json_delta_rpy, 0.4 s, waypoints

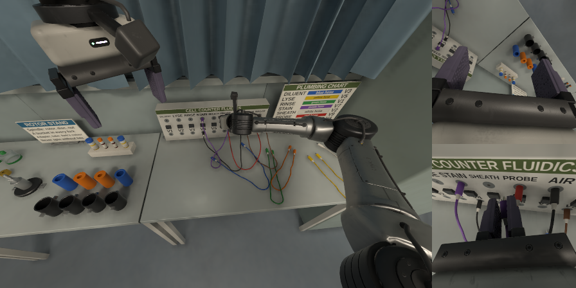R 607 -436 185, 81 -30 -50, -35 -94 0, 12. L 471 -76 477, 0 0 -100, 0 100 0, 94. Base. Camera 220 -51 605, 51 -44 -74, -65 -76 0

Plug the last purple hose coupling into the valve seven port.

{"right": {"position": {"x": -56.8, "y": -81.5, "z": -20.2}, "rotation": {"roll": -0.1, "pitch": 0.7, "yaw": -7.4}, "grip": 0.00}, "left": {"position": {"x": -0.1, "y": -0.1, "z": -0.1}}}
